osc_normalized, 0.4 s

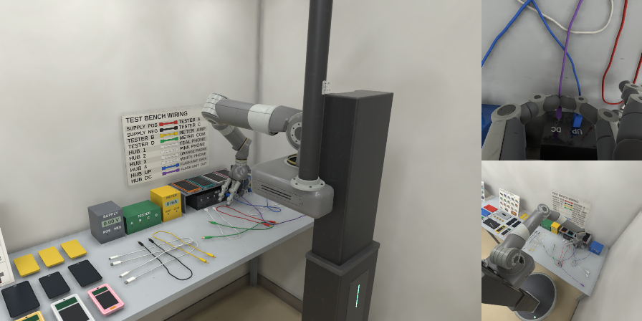R 629 -225 34, 5 0 -100, -7 100 0, 0, tips 0 -15 158, 30 108 169, 0 5 161, -30 109 169. Base. Camera -559 854 721, 71 -64 -30, -67 -74 1

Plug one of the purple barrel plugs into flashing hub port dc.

[0.022, -0.015, -0.011, 0.000, 0.000, 0.000, 1.00, 0.000, 0.000, 0.000, 0.000, -0.009, 0.008, 0.000, 0.000, 0.000, 0.000, -0.008, 0.007, 0.000, 0.000, 0.000]
